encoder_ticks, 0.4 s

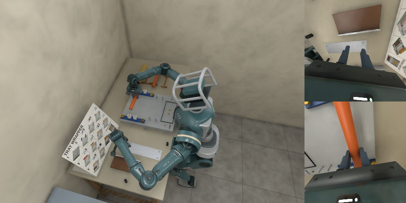R joints 92 35 -79 87 -89 101 -38, 512 -167 131, 1 1 -100, 100 0 1, 27. L joints 105 62 -90 101 -73 101 -70, 427 295 159, -8 -10 -99, 92 -38 -4, 34. Torso joints 287. Base. Camera 64 760 1334, 20 -59 -78, -97 -26 -5
3099,2443,1143,3035,1041,3198,1621,27,3244,2751,1019,3202,1222,3195,1250,34,287,0,0,2048

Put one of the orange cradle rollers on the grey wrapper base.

3090,2412,1141,3026,1036,3186,1641,18,3244,2751,1019,3203,1222,3195,1250,34,287,0,0,2048
